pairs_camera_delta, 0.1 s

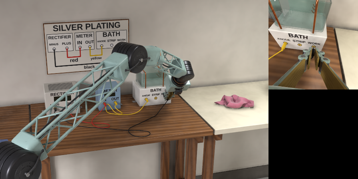R 198 41 2377, -18 40 90, 97 -9 24, 10. Base. Camera 948, 0 -93 -35

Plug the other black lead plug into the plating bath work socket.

position x=-2 y=-3 z=+8 rotation rx=+0.5 ry=+0.5 rz=+0.1 grip=-10
